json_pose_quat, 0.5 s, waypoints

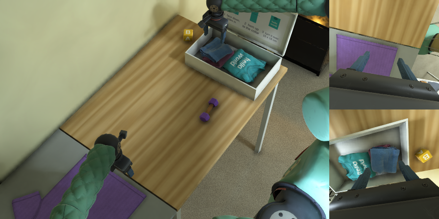R 847 -535 158, 0 -1 -100, 100 7 0, 80. L 688 242 181, 1 -18 -98, -100 -7 0, 79. Base. Camera 0 697 1670, 40 -42 -81, -75 -66 -4
{"right": {"position": [0.847, -0.535, 0.158], "rotation": [0.002, 0.682, 0.731, -0.002], "gripper": 0.080}, "left": {"position": [0.688, 0.242, 0.181], "rotation": [0.062, 0.728, -0.680, 0.063], "gripper": 0.079}, "base": [0.000, 0.000, 0.000]}

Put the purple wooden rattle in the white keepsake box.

{"right": {"position": [0.778, -0.440, 0.159], "rotation": [-0.012, 0.662, 0.749, -0.019], "gripper": 0.065}, "left": {"rotation": [0.063, 0.728, -0.680, 0.064]}}
